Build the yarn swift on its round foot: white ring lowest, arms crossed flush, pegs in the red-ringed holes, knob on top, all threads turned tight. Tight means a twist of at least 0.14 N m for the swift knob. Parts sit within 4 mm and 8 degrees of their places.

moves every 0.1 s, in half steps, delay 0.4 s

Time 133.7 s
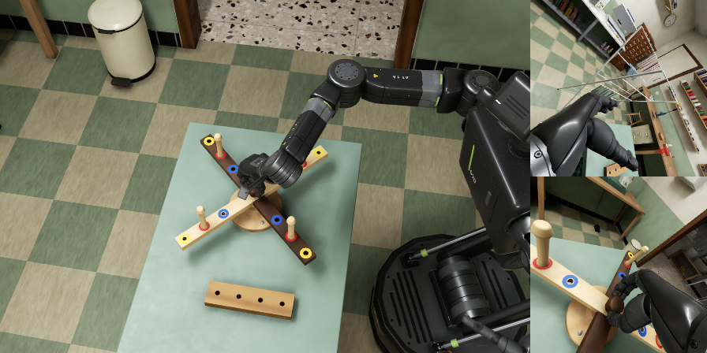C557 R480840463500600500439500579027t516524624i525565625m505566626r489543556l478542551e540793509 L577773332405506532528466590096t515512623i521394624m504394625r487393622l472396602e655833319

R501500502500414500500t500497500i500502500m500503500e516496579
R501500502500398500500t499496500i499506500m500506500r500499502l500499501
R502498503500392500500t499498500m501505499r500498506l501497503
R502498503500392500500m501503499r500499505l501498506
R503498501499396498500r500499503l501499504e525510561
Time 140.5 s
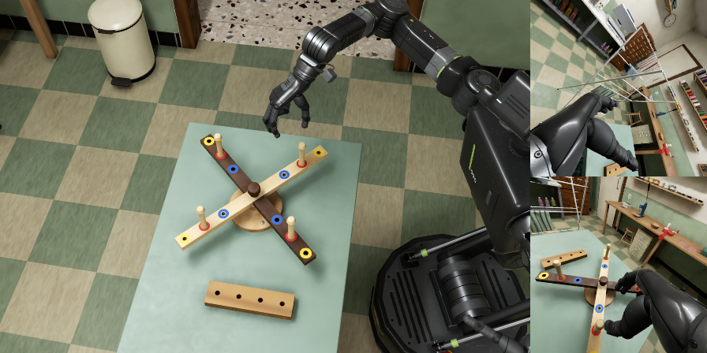C557 R505808487510594468405500470060t515509624i524584625m506584625r490540566l479539560e571790566 L578773332405506532528466590096t515512623i521394624m504394625r487393622l472396602e655833320

hold
hold
hold
hold
hold
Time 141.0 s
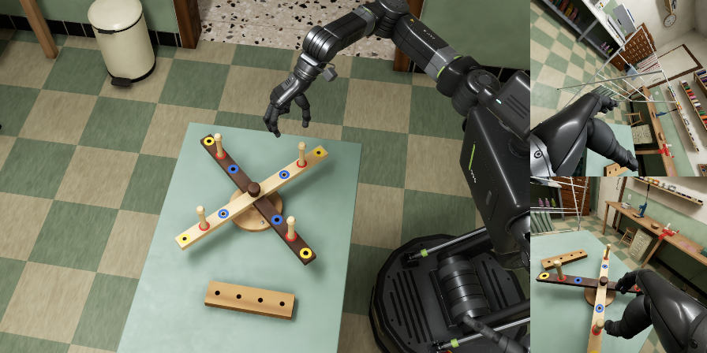C557 R505808487510594468405500470060t515509624i524584625m506584625r490540566l479539560e572790567 L577773332405506532528466590096t515512623i521394624m504394625r487393622l472396602e655833319

hold
hold
hold
hold
hold
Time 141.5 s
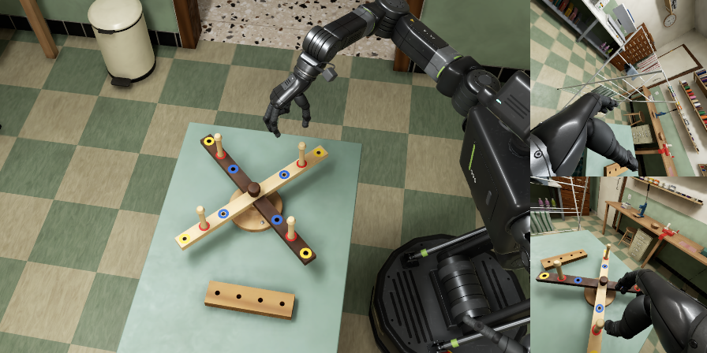C557 R505808487510594468405500470060t515509624i524584625m506584625r490540566l479539560e572790567 L577773332405506532528466590096t515512623i521394624m504394625r487393622l472396602e655833319

done
